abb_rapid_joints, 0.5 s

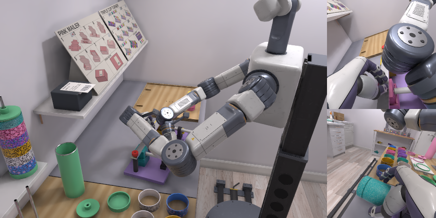R joints 53 -8 -83 64 110 -60 -45, 314 253 77, -52 12 -84, -22 94 27, 72, tips 17 3 125, 23 90 125, 6 90 125, -10 40 60, -22 41 54. L joints 44 47 -51 89 105 -64 -39, 514 152 124, -23 -30 -93, -42 89 -18, 4, tips 16 -38 124, 24 -56 126, 7 -58 126, -10 -41 66, -21 -39 59. Torso joints 729. Base. Camera 4 1099 861, 37 -78 -50, -90 -43 1
T_ROB_R: MoveAbsJ [53.3,-7.9,-83.5,63.8,110.1,-59.6,-45.1], vmax, fine, tool0;
T_ROB_R: g_MoveTo 72.0;
T_ROB_R: Set_thumb [17.2,2.7,124.7];
T_ROB_R: Set_index [23.4,89.7,125.5];
T_ROB_R: Set_middle [6.4,89.6,125.4];
T_ROB_R: Set_ring [-10.1,40.4,60.3];
T_ROB_R: Set_little [-22.0,41.1,53.9];
T_ROB_L: MoveAbsJ [43.7,46.6,-50.7,89.2,104.6,-63.6,-38.8], vmax, fine, tool0;
T_ROB_L: g_MoveTo 4.4;
T_ROB_L: Set_thumb [16.0,-37.7,124.1];
T_ROB_L: Set_index [23.7,-55.9,125.7];
T_ROB_L: Set_middle [6.7,-58.2,125.8];
T_ROB_L: Set_ring [-9.9,-40.6,65.8];
T_ROB_L: Set_little [-21.2,-39.2,59.3];
Set_torso [728.5];
Set_base [0.0,0.0,0.0];

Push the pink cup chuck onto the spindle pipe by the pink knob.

T_ROB_R: MoveAbsJ [55.1,-6.7,-83.0,67.0,110.5,-59.9,-42.2], vmax, fine, tool0;
T_ROB_R: g_MoveTo 70.5;
T_ROB_R: Set_thumb [15.9,3.6,124.6];
T_ROB_R: Set_index [23.4,89.3,125.5];
T_ROB_R: Set_middle [6.4,90.0,125.3];
T_ROB_R: Set_ring [-10.1,40.4,64.5];
T_ROB_R: Set_little [-21.4,39.6,59.1];
T_ROB_L: MoveAbsJ [42.9,45.9,-51.3,87.5,104.3,-63.6,-40.0], vmax, fine, tool0;
T_ROB_L: g_MoveTo 17.9;
T_ROB_L: Set_thumb [9.8,-23.8,126.9];
T_ROB_L: Set_index [23.7,-55.8,125.7];
T_ROB_L: Set_middle [5.7,-57.7,126.8];
T_ROB_L: Set_ring [-10.0,-40.6,66.2];
T_ROB_L: Set_little [-20.7,-39.3,59.2];
Set_base [0.0,0.1,0.0];
